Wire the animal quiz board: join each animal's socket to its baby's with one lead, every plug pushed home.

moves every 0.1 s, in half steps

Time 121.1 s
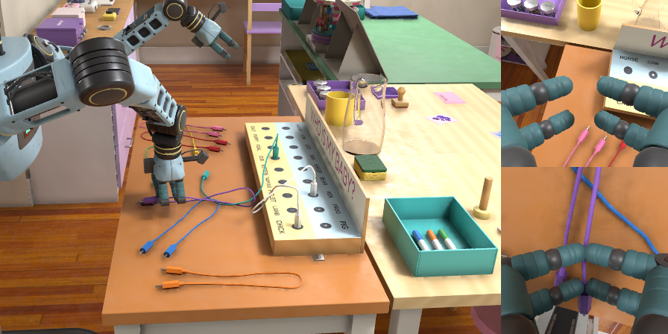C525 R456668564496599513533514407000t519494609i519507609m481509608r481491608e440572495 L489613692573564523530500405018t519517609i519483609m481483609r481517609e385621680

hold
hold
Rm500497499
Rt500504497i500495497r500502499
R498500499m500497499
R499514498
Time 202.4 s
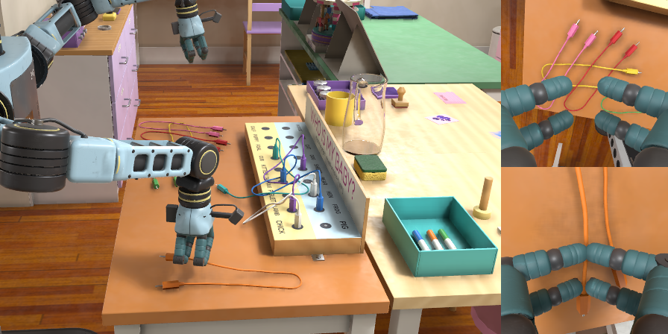C525 R477667498499600493488493401000t519495609i519508609m481508608r481490608e425590451 L463616676516599505529500404019t519518609i519482609m481482609r481518609e380581682

R500450500511492495500i500494496
R502404501524486489500
R511378503539478481500t500503498m500496497r500504498
R519386507549472475500t500504497i500493495m500495496r500505497
R531402517553468467500i500492495m500494496
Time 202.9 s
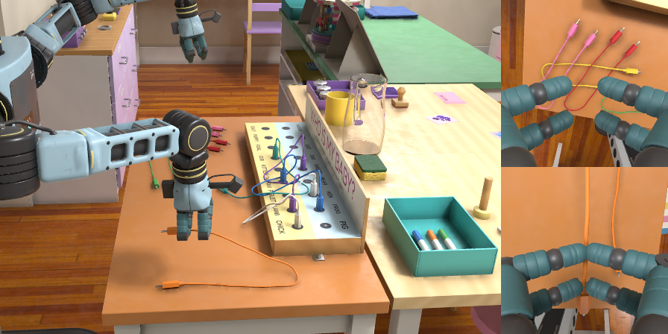C525 R479649500509598515501515401000t519495609i519508609m481508608r481491608e417590444 L463616676516599505529500404019t519518609i519482609m481482609r481518609e380581682

R544414526554468461500t500505496i500491494m500493495r500506496
R555426535552472455500i500490493m500492494r500507495
R565432543549474450500t500506495i500489492m500491494r500508494
R572440551547478444500
R575448557544480441500e499512498
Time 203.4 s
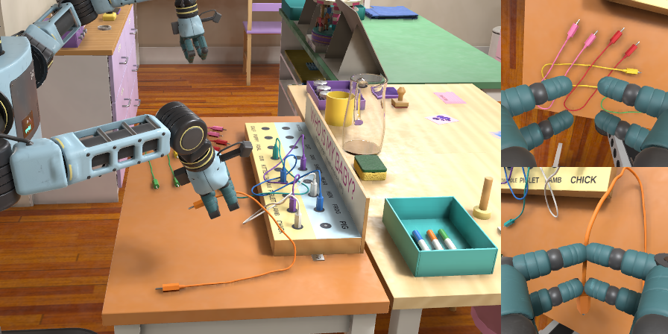C525 R492634509533580551530542414000t519495609i519507609m481507608r481491608e410593440 L463616676516599505529500404019t519518609i519482609m481482609r481518609e380581682

R575456563541484437500t500505497i500491494m500494496r500506497e507512502
R574464567538488434500t500503498i500494496m500497498r500503499e517514508
R569474573535492431500i500495497m500498498r500502499e524520512
R567480580533496429500
R560488587529502428500m500497498r500503498
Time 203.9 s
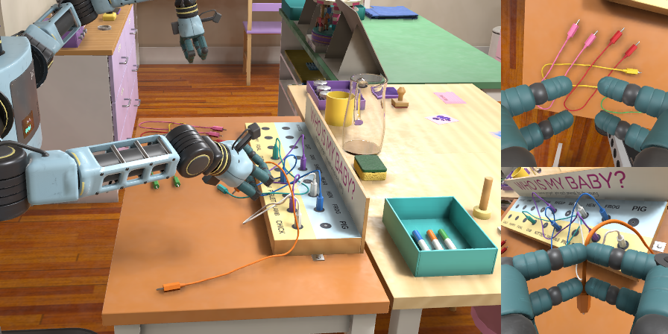C525 R507628523554548569554543428000t519495609i519508610m481508609r481491608e413596441 L463616676516599505529500404019t519518609i519482609m481482609r481518609e380581682

R556496595527506429500
R546502602524512434500
R539504608521516439500
R533504617518524442500
R532506628512532445500
